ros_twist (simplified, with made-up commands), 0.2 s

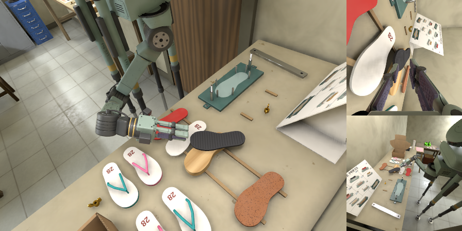R 584 -228 75, 67 67 -33, 23 23 94, 26. Base. Camera 917 -437 632, -57 33 -76, 66 74 -17

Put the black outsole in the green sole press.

twist: {linear: {x: -0.001, y: -0.001, z: -0.079}, angular: {x: 0.00, y: -0.04, z: 0.01}}
gripper: {position: 0.026}
cmd_vel: {linear: {x: 0.000, y: 0.000}, angular: {z: 0.00}}
